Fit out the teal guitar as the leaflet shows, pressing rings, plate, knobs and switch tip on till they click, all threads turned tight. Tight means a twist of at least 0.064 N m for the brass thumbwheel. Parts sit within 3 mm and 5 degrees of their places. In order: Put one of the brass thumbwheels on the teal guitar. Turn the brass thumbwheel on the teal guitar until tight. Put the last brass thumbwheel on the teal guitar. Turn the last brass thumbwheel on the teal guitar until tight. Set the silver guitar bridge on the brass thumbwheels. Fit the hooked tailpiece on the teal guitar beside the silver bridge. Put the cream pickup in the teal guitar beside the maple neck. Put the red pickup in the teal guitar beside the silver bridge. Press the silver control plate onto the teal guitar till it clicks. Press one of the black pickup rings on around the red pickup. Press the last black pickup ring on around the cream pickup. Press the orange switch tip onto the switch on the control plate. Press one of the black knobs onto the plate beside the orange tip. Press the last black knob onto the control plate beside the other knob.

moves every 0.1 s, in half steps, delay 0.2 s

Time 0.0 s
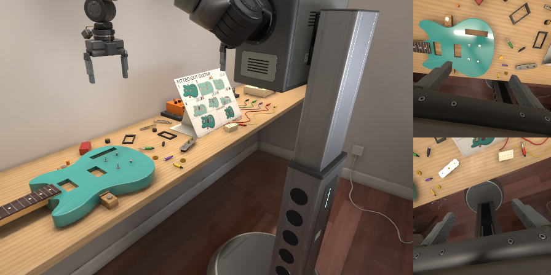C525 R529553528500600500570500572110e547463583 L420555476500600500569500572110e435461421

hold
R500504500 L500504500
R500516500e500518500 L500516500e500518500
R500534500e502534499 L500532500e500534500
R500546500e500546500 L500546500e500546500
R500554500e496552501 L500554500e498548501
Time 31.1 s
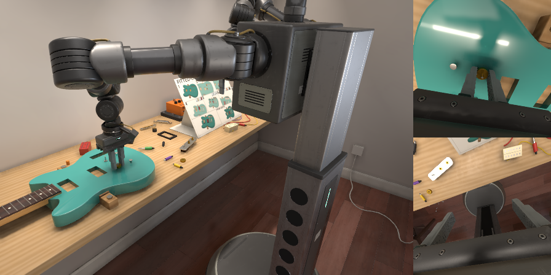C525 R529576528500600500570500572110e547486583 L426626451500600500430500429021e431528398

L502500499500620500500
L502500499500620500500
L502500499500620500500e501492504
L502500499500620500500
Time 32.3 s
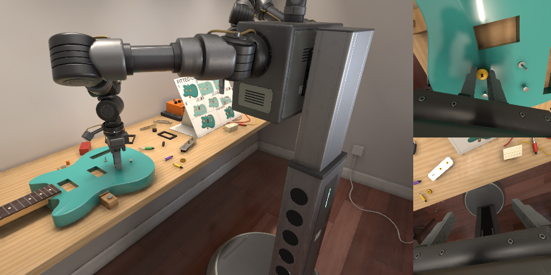C525 R529576528500600500570500572110e547486583 L426626451500600500453500588021e430526399

hold
L500500500500490500500
L500500500500450500500
Re499500498 L500498500500406500500e501500502
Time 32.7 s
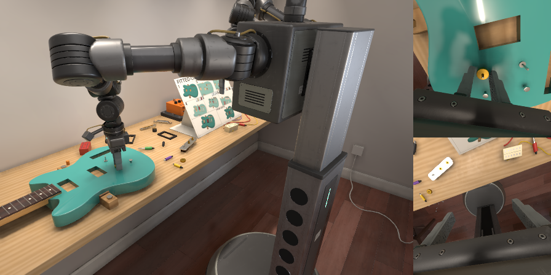C525 R529576528500600500570500572110e547486583 L426626451500600500453500588029e430526399

L500498500500386500500
L501500502500382500500
L500500500500380500500
L500500500500380500500e499502498
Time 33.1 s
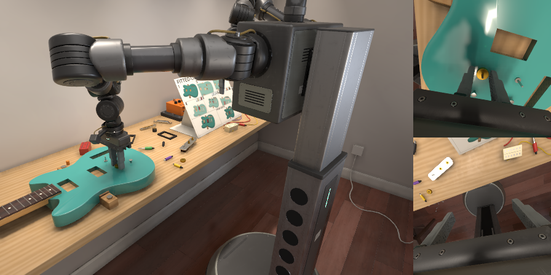C525 R529576528500600500570500572110e547486583 L426626451500600500413500549029e430526399

L500500500500380500500
L500500500500380500500
L500500500500382500500
L500498500500382500500e499502503
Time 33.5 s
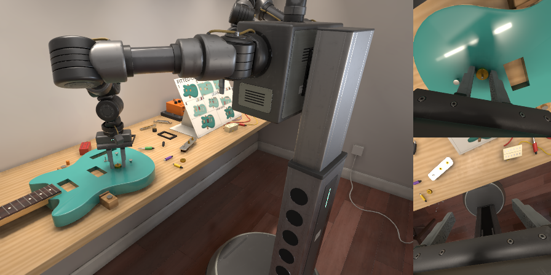C525 R529576528500600500570500572110e547486583 L426626451500600500407500462029e430527398

L502500499498380501500
L501500502500378500500
L500500500500382500500
L500498500500382500500e499500503
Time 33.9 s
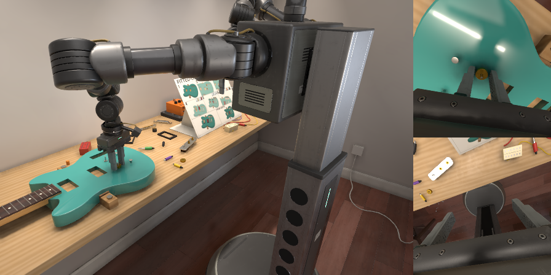C525 R529576528500600500570500572110e547486583 L426626451500600500471500404029e431528398

L502500499500382500500
L501500502500382500500
L500500500500380500500
L500500500500380500500e500502500
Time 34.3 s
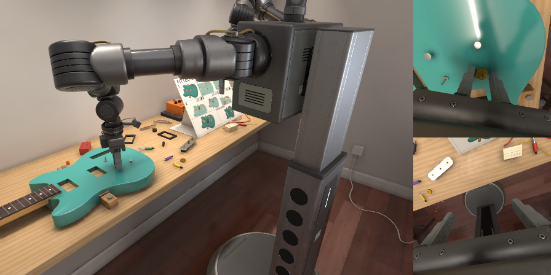C525 R529576528500600500570500572110e547486583 L426626451500600500556500417029e431529397

L502500499500382500500
L500498500500380500500
L500500500499382498500
L500500500500382500500e499498503
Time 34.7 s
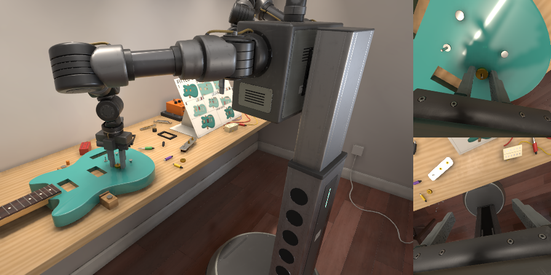C525 R529576528500600500570500572110e547486583 L426626451500600501600500491029e431530397

L500500500500380500500
L500498500500388500489
L502500499500430500500
L500500500500476500500
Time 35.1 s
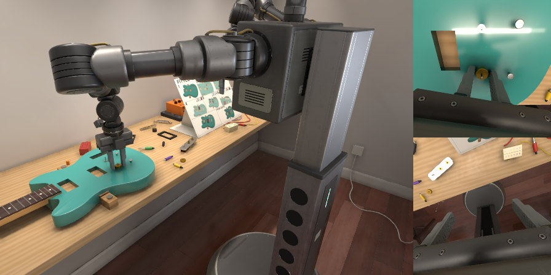C525 R529576528500600500570500572110e547486583 L426626451500600500570500572029e431531397

hold
L500500500500508500500
L500500500500550500500
L500500500500594500500
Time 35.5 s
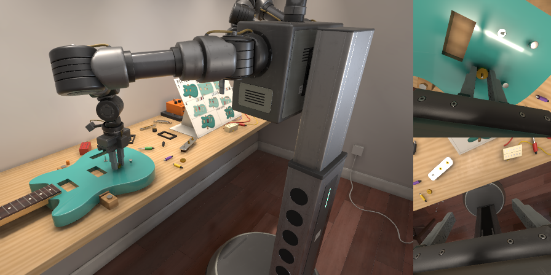C525 R529576528500600500570500572110e547486583 L426626451500600500544500590022e431531397

L500500500500616500500e499494503
L500500500500618500500
L500500500500620500500
L503500501500620500500
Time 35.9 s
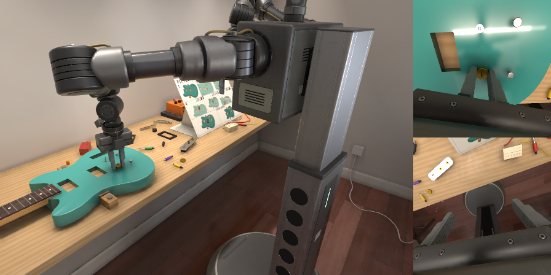C525 R529576528500600500570500572110e547486583 L426626451500600500586500551022e431531397

L503500501500620500500e497490505
L503500501500618500500
L503500501499620498500
L503500501499620498500
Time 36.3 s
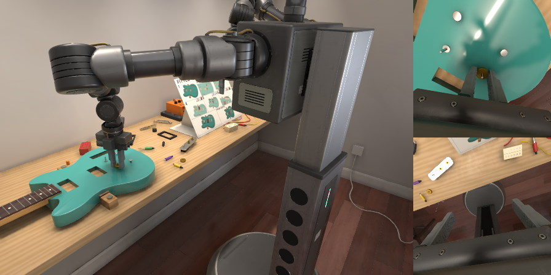C525 R529576528500600500570500572110e547486583 L426626451500600500594500465022e431530397

L502500499500620500500
L502500499500620500500e499492503
L502500499500620500500
L502500499500618500500
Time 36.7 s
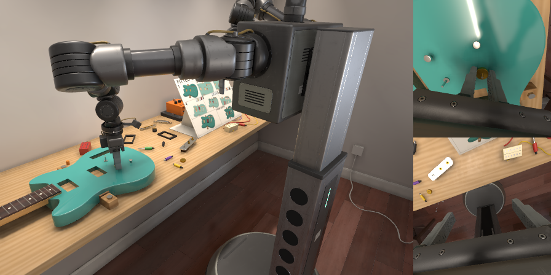C525 R529576528500600500570500572110e547486583 L426626451500600500532500405021e431529397

L500500500500620500500
L500500500500620500500e499492503
L500500500500620500500
L500500500500620500500
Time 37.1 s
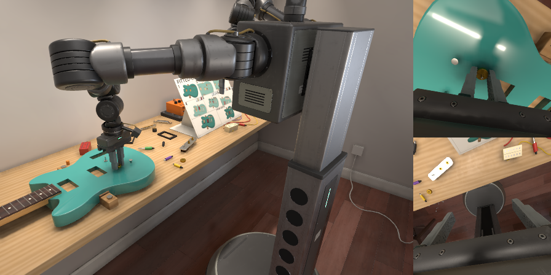C525 R529576528500600500570500572110e547486583 L426626451500600500446500416021e431528398

L500500500500618500500
L500500500500618500500e496492501
L502500499500620500500
L502500499500620500500
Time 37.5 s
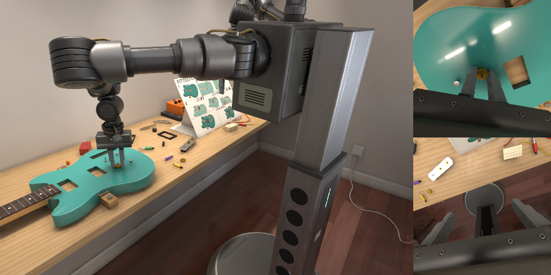C525 R529576528500600500570500572110e547486583 L426626451500600500401500489021e430527398

L502500499499620498500
L502500499499612498500e499492503
L502500499500572500500
hold
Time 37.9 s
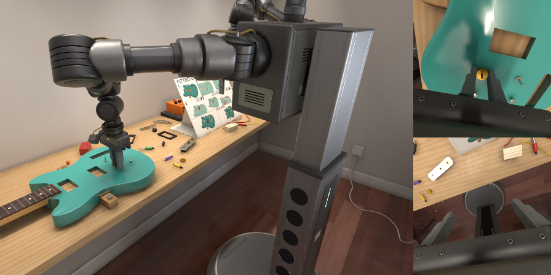C525 R529576528500600500570500572110e547486583 L426626451500600500428500570021e430526399

hold
hold
L502500499500500500510
L502500499500500500508
hold
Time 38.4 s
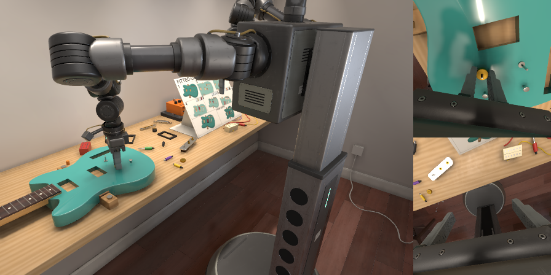C525 R529576528500600500570500572110e547486583 L426626451499600500454500589021e430525399

hold
L501500502500474500500
L501500502500428500500
L500500500500396500500
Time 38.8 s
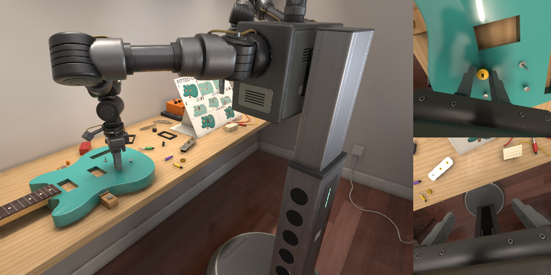C525 R529576528500600500570500572110e547486583 L426626451499600500454500589029e430526399

L500500500500388500500e499502498
L500498500500386500500
L500498500500386500500
L500500500500386500500
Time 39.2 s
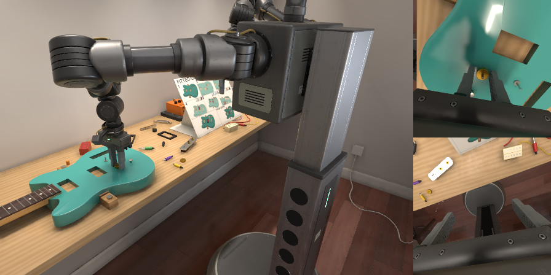C525 R529576528500600500570500572110e547486583 L426626451500600500409500542029e430527399

L500500500500386500500e499502498
L500500500500384500500
L502500499500384500500
L502500499500386500500e499500498
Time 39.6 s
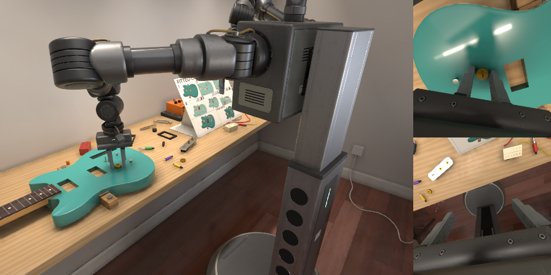C525 R529576528500600500570500572110e547486583 L426626451500600500409500459029e430528398

L500500500500386500500
L501498502500386500500
L500500500500386500500
L500500500498384501500
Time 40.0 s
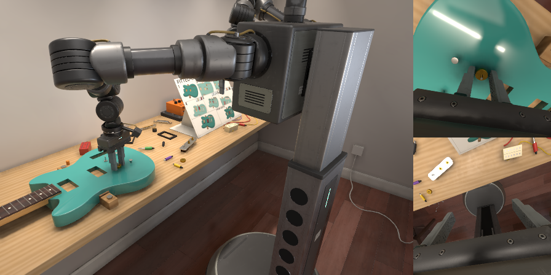C525 R529576528500600500570500572110e547486583 L426626451500600500471500404029e431528398

L500500500498386501500e499500503
L501500502500386500500
L500500500500386500500
L502500499500384500500
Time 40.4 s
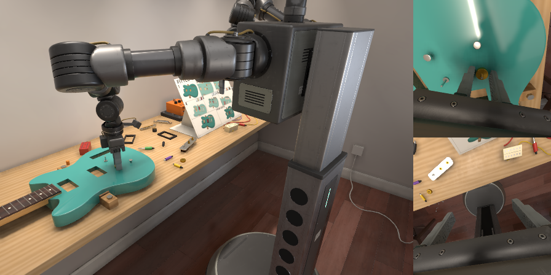C525 R529576528500600500570500572110e547486583 L426626451500600500553500415029e431529398

L500498500500384500500e500502500
L500500500500384500500
L500500500500386500500
L502500499500386500500e500502500
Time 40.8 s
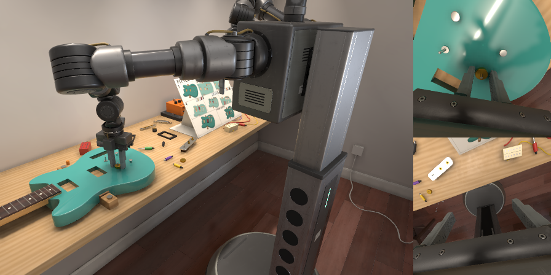C525 R529576528500600500570500572110e547486583 L426626451500600500599500486029e431530397

L500500500500386500500
L500498500500412500489
L500498500500456500500
hold
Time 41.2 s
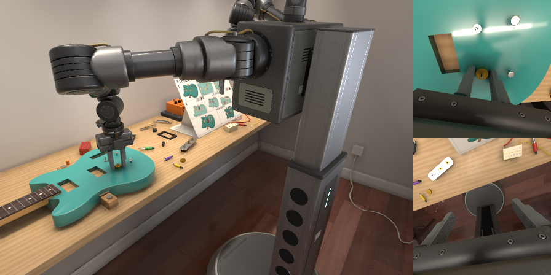C525 R529576528500600500570500572110e547486583 L426626451500600500576500565029e431531397

hold
hold
hold
L502500499500526500500
L502500499500574500500
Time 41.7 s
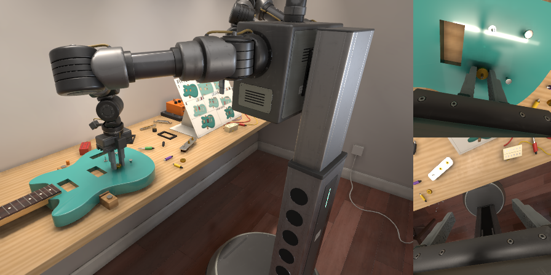C525 R529576528500600500570500572110e547486583 L426626451500600500562500578022e431531397

L502502499500606500500e499494503
L502502499500614500500
L502502499500618500500
L502502499500618500500
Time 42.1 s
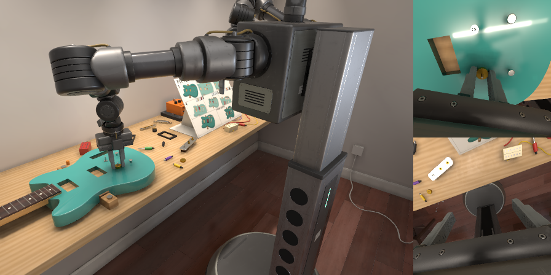C525 R529576528500600500570500572110e547486583 L426626451500600500591500543022e431531397

L502502499500616500500e497490505
L502502499500618500500
L502502499500618500500
L502502499500618500500
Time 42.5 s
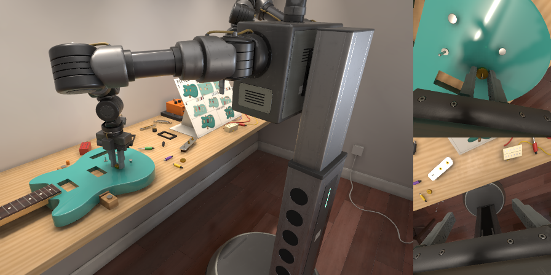C525 R529576528500600500570500572110e547486583 L426626451500600501591500459022e431530397

L502502499500618500500
L502502499500618500500
L502502499500618500500e497490505
L502502499500618500500
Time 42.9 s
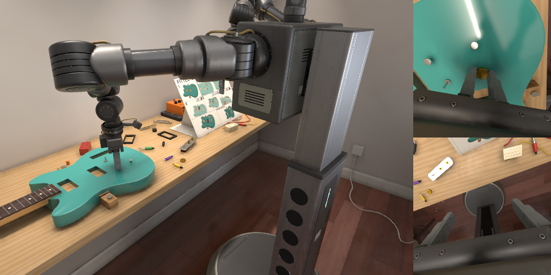C525 R529576528500600500570500572110e547486583 L426626451500600500526500403022e431529397

L502502499500618500500
L502502499500618500500
L502502499500616500500
L502502499500618500500e497494505
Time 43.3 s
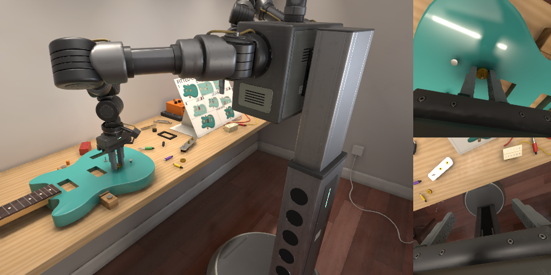C525 R529576528500600500570500572110e547486583 L426626451500600500443500418022e431528398

L502502499500620500500
L502502499500618500500
L502500499500618500500
L502500499500616500500e499492503
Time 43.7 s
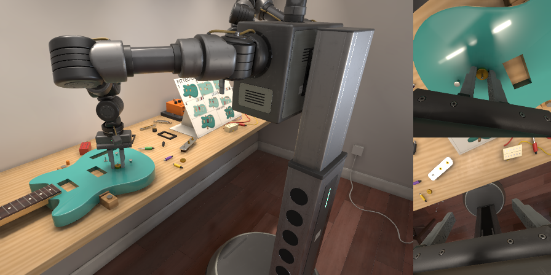C525 R529576528500600500570500572110e547486583 L426626451500600500400500491022e430527398

L503500501500592500500
L503500501499548498500
hold
hold
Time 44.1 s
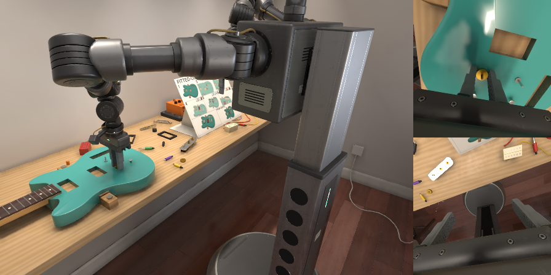C525 R529576528500600500570500572110e547486583 L426626451499600500424499565022e430526399

hold
L502500499500542500500
L502500499500580500500
L502500499500562500500
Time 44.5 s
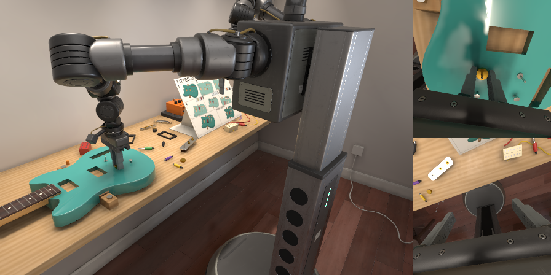C525 R529576528500600500570500572110e547486583 L426626451500600500428500570021e430526399

hold
hold
L499500498
R502502499500502500460 L499500498500502500510
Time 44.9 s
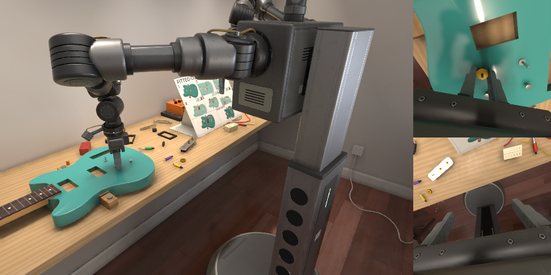C525 R529576528500600500570500572110e547486583 L426626451500600500460500591022e430526399

R502516499500508500460e497504497 L499500498498502501509
R504536501500518500460e491508492 L499496498
R509562501500530500460e479530494 L501478502500500500500e501484497
R511580501500538500460 L501456504
